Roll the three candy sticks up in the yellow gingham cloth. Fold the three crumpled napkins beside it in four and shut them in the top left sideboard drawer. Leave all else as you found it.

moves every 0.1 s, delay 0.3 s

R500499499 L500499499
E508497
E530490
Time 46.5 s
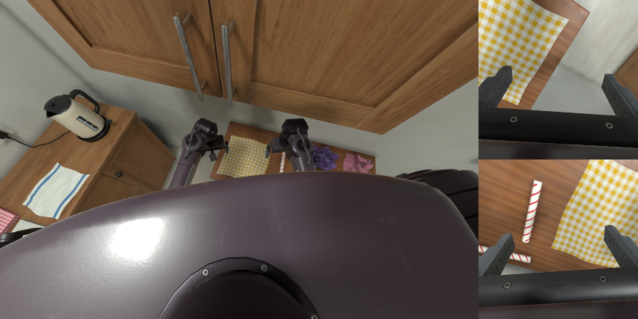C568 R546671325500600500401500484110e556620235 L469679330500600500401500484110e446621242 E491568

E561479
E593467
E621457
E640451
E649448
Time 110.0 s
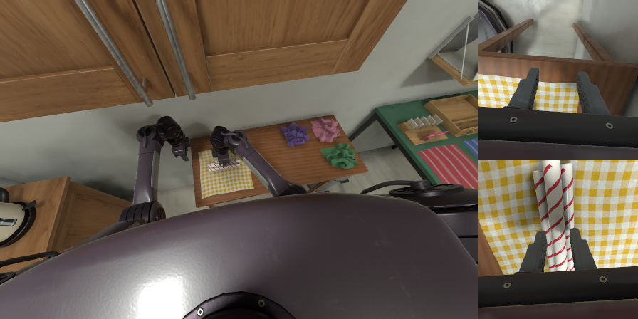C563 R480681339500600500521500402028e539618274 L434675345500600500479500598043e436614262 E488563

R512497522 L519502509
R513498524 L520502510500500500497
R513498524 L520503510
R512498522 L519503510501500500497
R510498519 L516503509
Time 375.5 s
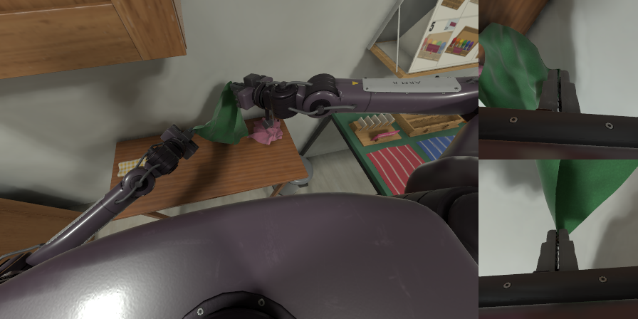C563 R494591366440537571424500435002e610545301 L452627348511550586434440544002e389599230 E488563

R498505510 L486485512503499513500
R498504510501501501500 L486485512503500512500
R498505510 L487486512504500512500
R498506509 L488486512504500512500
R497506509501501500500 L489486512503500512500
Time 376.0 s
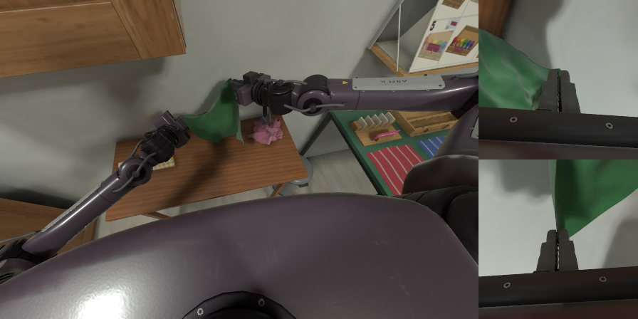C563 R493594373440535572423500436002e606546304 L443617356497546589453421539002e386596238 E488563

R497506509501501501500 L489487511503499511500
R497507508501501501500 L490487510503499510500
R498506507 L491488510503500510500
R497505506 L492489510503500510500
R497505506501500501500 L493489509503500509500
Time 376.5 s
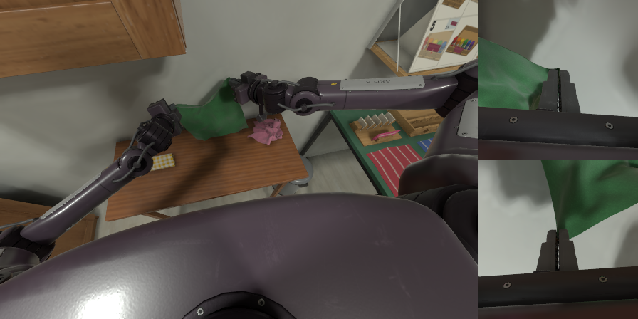C563 R491597378441533574422500438002e603547307 L437611362488539591469411534002e386593243 E488563

R497505506 L493490508502500508500
R497505505501501500500e491501507 L494491507502500507500
R497504504e491500507 L495492506502500506500
R498503504e494502504 L496492506502499506500
R499502502500500501500e495501504 L497495503
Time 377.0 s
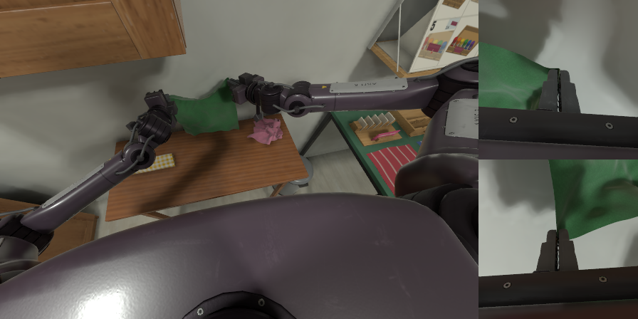C563 R490601383441532574421500438002e600550309 L432605368482533593486406530002e385590248 E488563

Re498501501 L499497501500500502500
L500499499
R500499498
hold
hold
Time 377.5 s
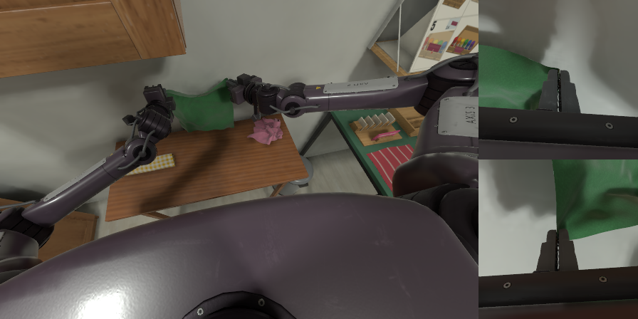C563 R489602384442531575421500439002e598550311 L430602371478529593494404528002e385589251 E488563

hold
R500499498 L501499499
hold
hold
hold
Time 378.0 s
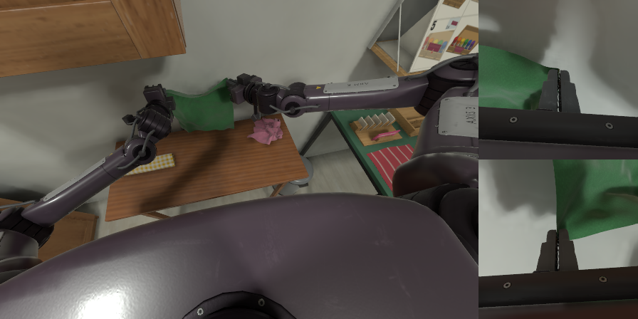C563 R489602384442531575421500439002e598550311 L430602371479529593494404528002e385589251 E488563

hold
hold
hold
hold
R502504493 L501505492
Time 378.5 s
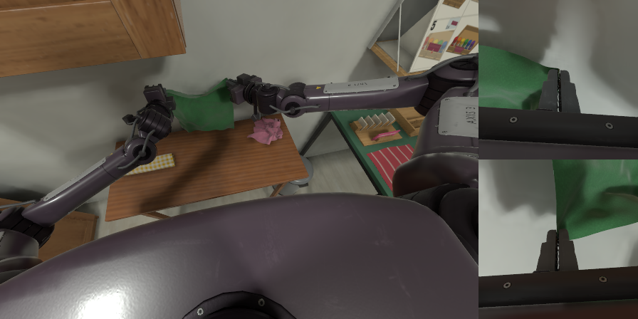C563 R489602384442531575421500439002e598550311 L431602371479529593494404528002e385589251 E488563

R505510487 L502511485
R506513482 L503513481
R505514480 L504514481
R505518478e500507500 L505517479499500500500
R505520476500500499500 L505520476497500499500
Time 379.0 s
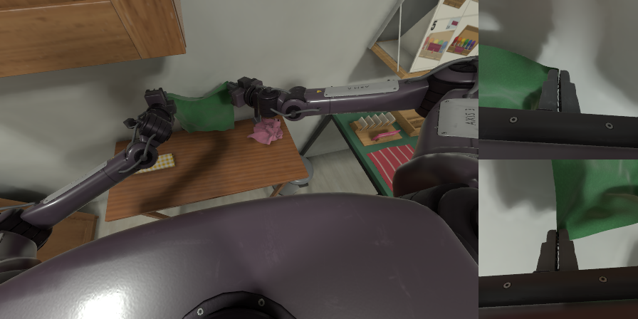C563 R490605382442531575421500439002e599551310 L431604368479529593494404529002e385589250 E488563

R505522473 L505524472496500499500
R507525470499500499500 L506525470496500499500
R507526468e504521493 L507526469497500499500e502504494
R507527468499500500500e503524492 L508526468497499499500
R507527469e503524491 L507526469496499500500
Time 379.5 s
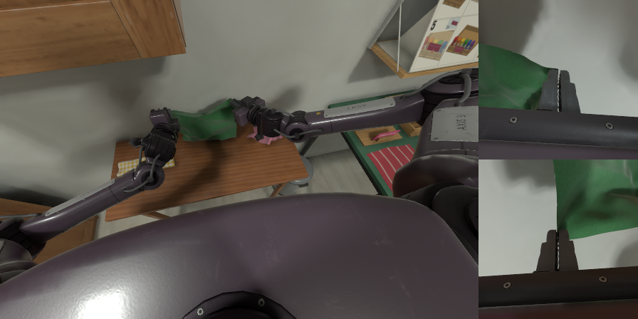C563 R493615369442532575421500439002e601555308 L434615356479533592493406532002e384589245 E488563

R507526469500500499500e501523492 L507526470496500500500
R507525470499500499500 L507526470496500499500
R506525470498500499500e500519492 L507526470496500499500
R506526470e500523489 L507526471495500499500
R506526471499500499500 L506526471495500499500
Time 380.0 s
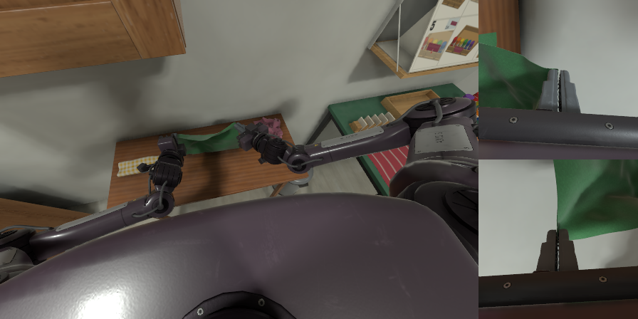C563 R497632351443535574421500439002e603569303 L438631338480540589491409539002e385594239 E488563

R506525472498500498500 L506526472496500499500
R506524472e500520487 L506525472496500499500
R506522472498500499500 L506521473495500499500
R506519473498500499500 L506518473495500499500
R505515474499500499500 L506516474495500499500e506507483
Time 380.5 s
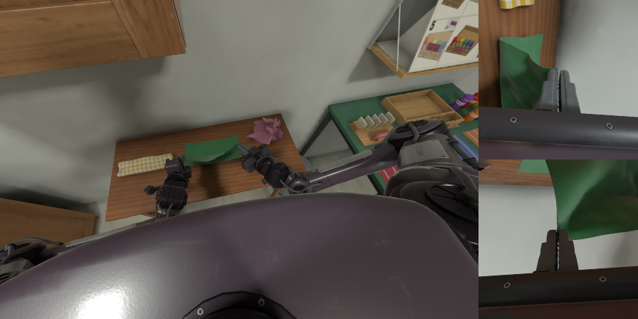C563 R500646336443539573421500439002e602581297 L441646323481548586489412547002e387597234 E488563

R505514475499500498500 L506515475495500499500e507508479
R505513476498500498500e500511490 L506513475496500499500e507507479
R505512476498500499500e503511485 L505512476496500499500e506505480
R506511477498500499500 L505511477496500499500e506503480
R506510478498500498500 L505510478496500499500e506502481
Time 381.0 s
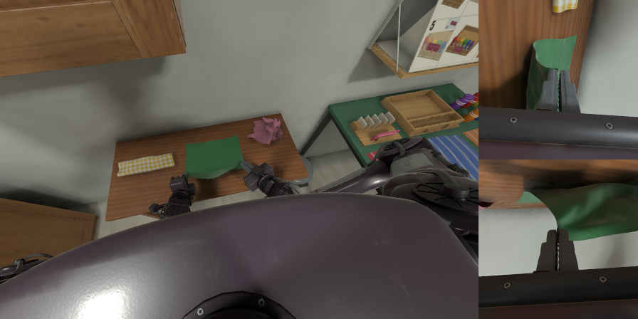C563 R503655322444542572421500439002e602588292 L444655309482556581488417555002e390601224 E488563

R504508478 L505508478496500499500e506502481
R504506480499500499500e501508489 L504506480496500499500e505501482
R503503487e502504490 L502503488497500500500e504500489
L501500496
hold
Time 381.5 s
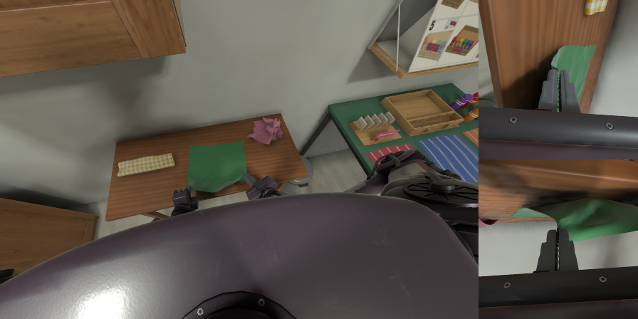C563 R506661311445546570421500438002e602592288 L447661298483562577486422560002e392602216 E488563

R499500500 L500500500
hold
hold
hold
hold
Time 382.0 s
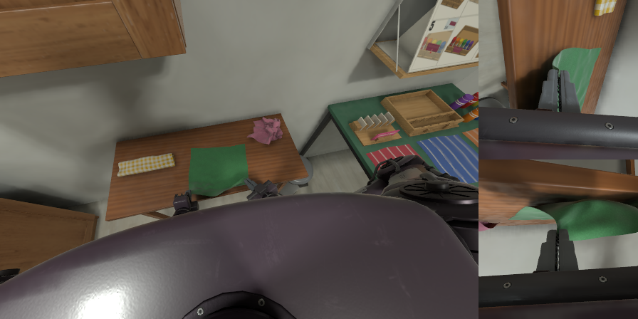C563 R507662308446547570421500438002e603593286 L448662295483564575486423563002e394602213 E488563

R500499500499501500500 L500499500
R500494504496502498500 L499494504497500499500
R499489509493504497500 L499489510494501499500
R498487513491505497500 L498487514493501499500
R498487515490505496500 L498487517492501499500
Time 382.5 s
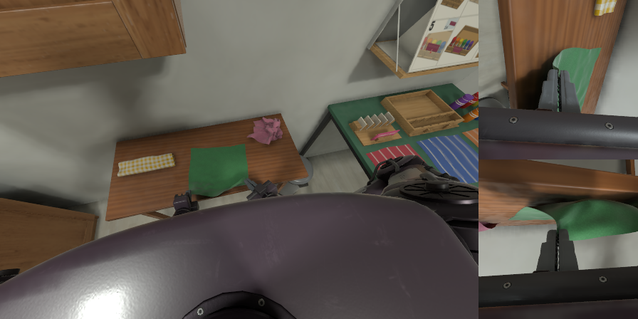C563 R507662308447548570421500439002e603592286 L448662295483565574486424563002e393602213 E488563

R498487517489505496500 L498487520491502498500
R498487518488505496500 L498487521491502498500
R498490518489505496500 L499489520491501499500e499499497
R498492517491505496500 L500492519492501499500e516513482
R498493515492504497500 L499493517493501499500
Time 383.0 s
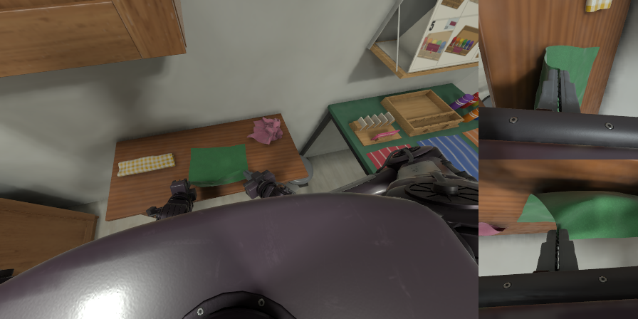C563 R506655315456562565416495447002e606586289 L446655303486574566486433573002e390600218 E488563

R498495514491504497500 L497495516494501499500
R499498514491504496500 L497497516494501499500
R500499515492504496500 L497498517494501499500
R499500517491505496500 L496499520493501499500
R499502520489506496500e474518515 L496501523492501499500
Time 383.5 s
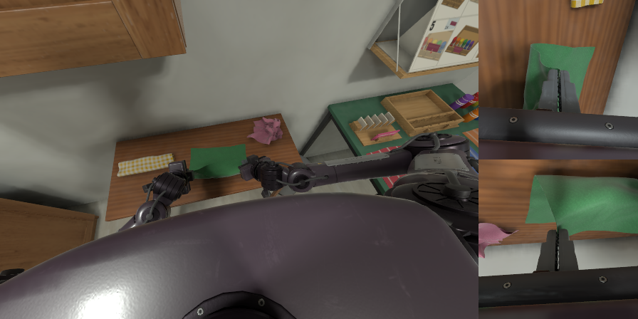C563 R504651326467576555410492457002e607580293 L445651315489584553486446583002e407611209 E488563

R499504522488506495500e468516519 L496502526491501499500
R498506524487506494500e463513522 L496504528490502499500
R496509525485507494500 L497507529489502498500
R497512524485508494500 L497510528489501498500
R497513521486507494500e463496523 L497512526489501499500
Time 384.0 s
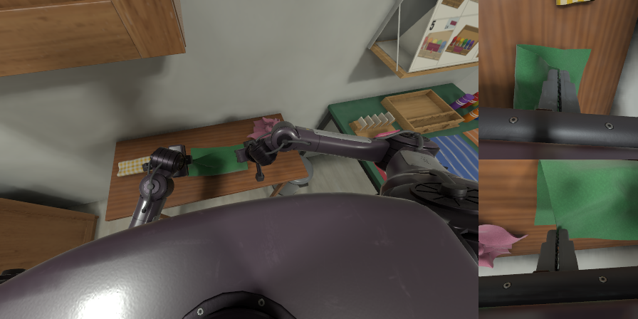C563 R503652338478588543406492467002e593588301 L443652328492592539487460591002e433622222 E488563

R497515519487507494500e466487525 L497514523490502499500
R498516518487507495500e467483524 L497516521490502498500
R498517515488506495500e467485519 L498517518490501498500
R499517513489506496500e467488515 L498517515492501499500
R499516510494504497500 L498517511496501500500
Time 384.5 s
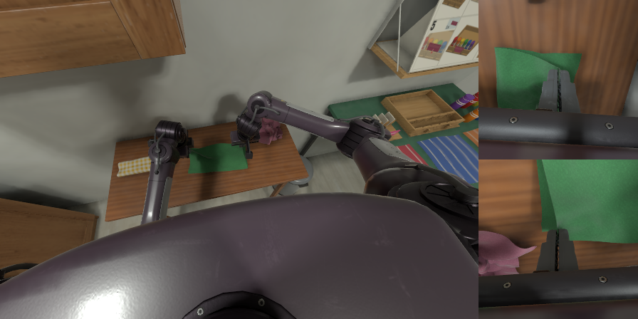C563 R502659350493598519402496483002e574585313 L441659342496598519489481597002e441621245 E488563

R499515508 L499516508499500500500
R500515505 L499514505
R501513503 L499512504
R500508501 L499508502
hold
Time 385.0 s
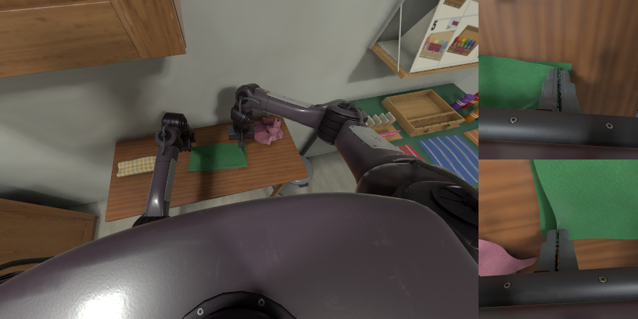C563 R501668356499600507401500490002e564582316 L441668349498600509490491599002e442618253 E488563

L500499499
hold
hold
hold
R500499499500500500510 L500499499500500500510
R500499499500500500506 L500499499500500500506
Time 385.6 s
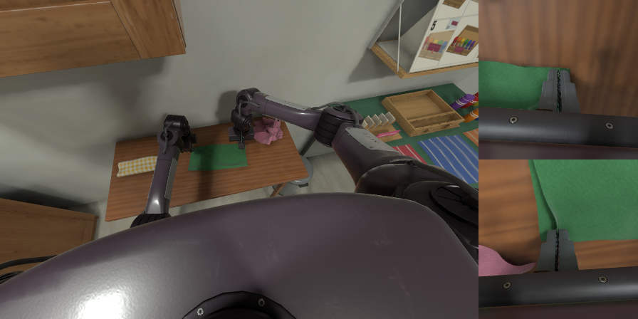C563 R501672358499600507401500490002e563583316 L440672351498600509490491599002e441618255 E488563

R500499499500500500509 L500499499500500500509
hold
hold
hold
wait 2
R500499499500500500505 L500499499500500500505
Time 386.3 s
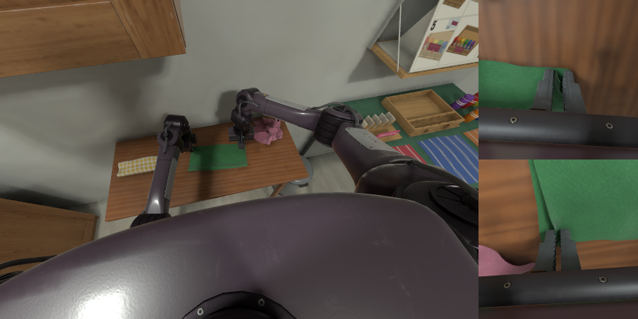C563 R501672358499600507401500490011e563583316 L440672351498600509490491599011e441618255 E488563

hold
hold
hold
R502499499 L500499501
R506499499 L500499504
R510499500 L500499507
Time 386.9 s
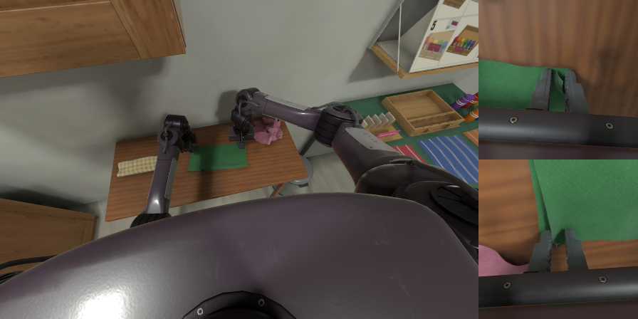C563 R501672358499600507401500490016e563583316 L440672351498600509490491599016e441618255 E488563

R513499500 L499500509
R513499500 L499499510
R511500500 L499499508
R507496500 L499494505
R503489499 L499485501
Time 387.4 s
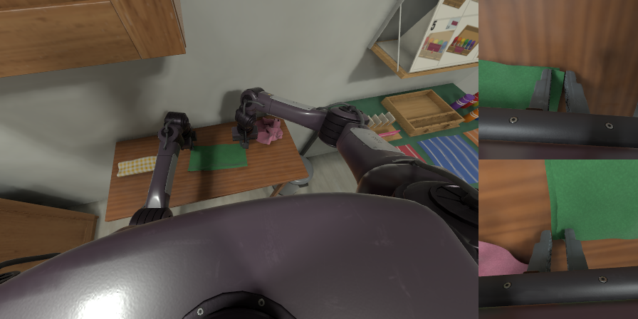C563 R506672358499600507401500490016e567583315 L440672355498600509490491599016e441616259 E488563

R500483499 L499477499
R500481499e501490505 L500473498
R499484498500500500503e500488506 L500474498501500499503
R500490498499500500500e498490505 L499480498502500496500
R499495497498500500506e496493504 L498485495503500495506
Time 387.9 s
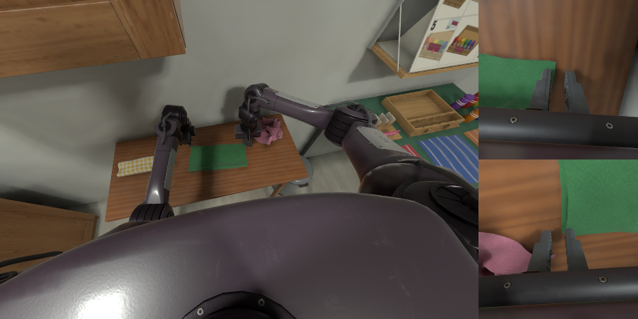C563 R508667359499600507401499490016e570582315 L440665357498600509490491599016e441615261 E488563

R499496496e496494504 L496487491504499495500
R498496495499500500503e497494503 L493487488504499495509
R499496494e496493504 L490487485504499495500
R499497494499500499500 L491490487503499496500
L496496493
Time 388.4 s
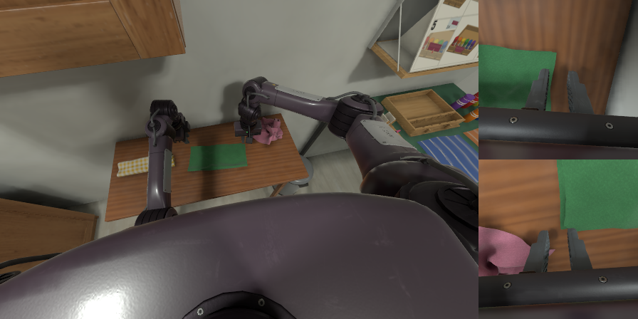C563 R507663357499600505401499490025e570576318 L438654353506599515488486598025e446617256 E488563

R499499499500500500500 L499499498
Le495500502
R500499498500500500503 L499498498500500500503
R499498495 L493495489501500498500
R498498493499500500500e498496502 L488491482503499496500
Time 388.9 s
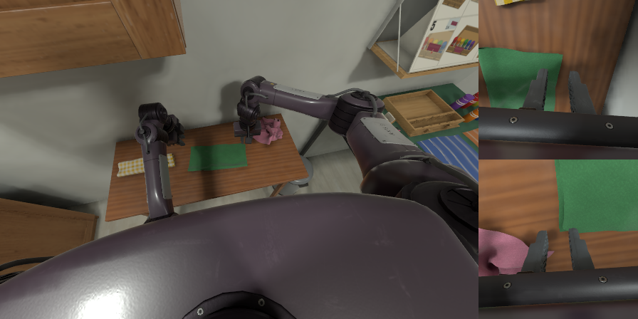C563 R507662356499600504401500490025e570575318 L436652350510598518486484598025e448618254 E488563

R499498494 L492494486e504502493
L498498494e495500499
L499500499500500500500e492500503
R500500500 Le493500504
R499499497500500500503 L496497493501500499503
